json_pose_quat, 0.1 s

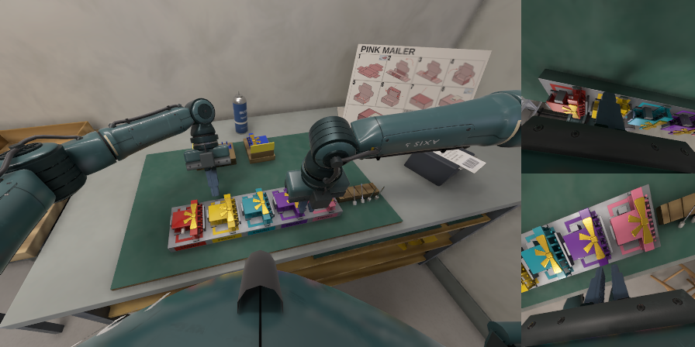R 374 -109 925, 13 -1 -99, 12 -99 2, 13. L 449 124 891, -50 -13 -86, 23 -97 1, 0. Base. Head 0 46. Camera 110 0 1310, 70 0 -72, 0 -100 0
{"right": {"position": [0.374, -0.109, 0.925], "rotation": [0.008, 0.996, 0.062, 0.064], "gripper": 0.013}, "left": {"position": [0.449, 0.124, 0.891], "rotation": [0.035, 0.957, 0.110, -0.266], "gripper": 0.000}, "base": [0.000, 0.000, 0.000], "head": [-0.001, 0.800]}

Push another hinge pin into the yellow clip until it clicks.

{"right": {"position": [0.388, -0.165, 0.924], "rotation": [0.006, 0.996, 0.054, 0.067]}, "left": {"position": [0.449, 0.125, 0.891]}, "head": [0.000, 0.800]}
